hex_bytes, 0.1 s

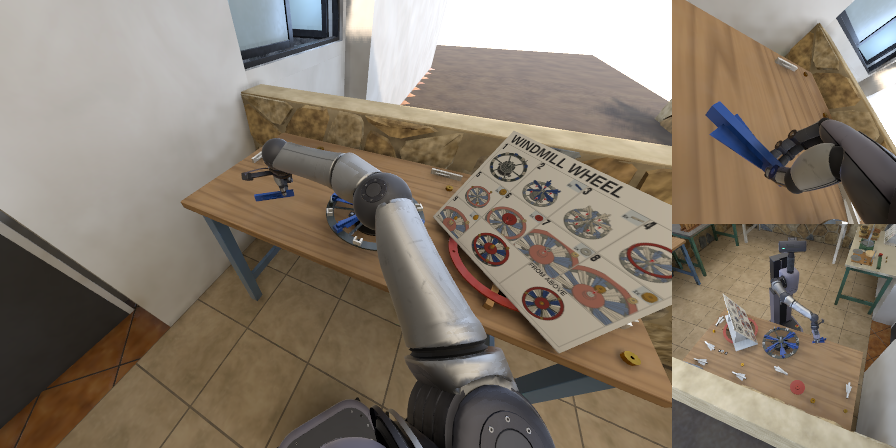R -164 434 568, 0 100 0, -17 0 99, 5, tips 13 30 104, 20 47 105, 6 48 105, -9 37 47. Base. Head -26 46. Camera 536, 0 72 70, 100 0 0

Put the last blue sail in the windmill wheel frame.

800800800800800800FFF800800800800800800800800800800800800745745844800800
